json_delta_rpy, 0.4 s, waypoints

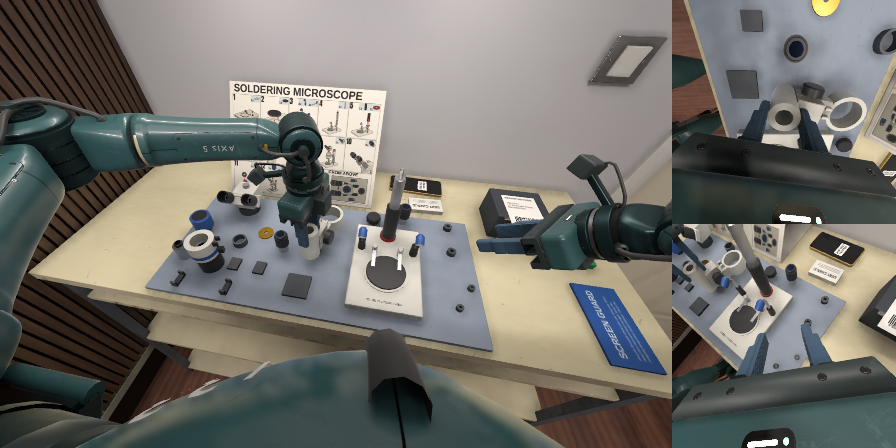R 435 -202 1017, 49 51 -71, 72 -69 0, 47. L 449 129 949, 0 1 -100, 97 -23 -1, 40. Base. Head 10 46. Camera 109 14 1343, 68 12 -72, 17 -99 0

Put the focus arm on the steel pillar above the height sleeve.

{"right": {"position": {"x": -0.4, "y": 0.1, "z": 0.0}}, "left": {"position": {"x": 2.3, "y": -2.4, "z": 79.4}, "rotation": {"roll": -0.2, "pitch": -0.6, "yaw": 18.8}, "grip": 0.00}, "base": {"forward": -0.1, "left": 0.0, "turn_left": 0.0}, "head": {"pan": -0.1, "tilt": 0.0}}
